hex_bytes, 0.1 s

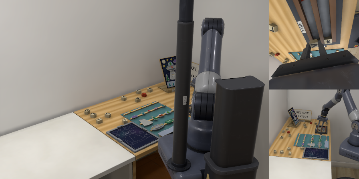R 337 776 1657, -25 96 8, 61 22 -76, 28. Base. Camera 844, -1 39 92, 100 1 0

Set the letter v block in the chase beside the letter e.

82D82580B800800800D18800800800
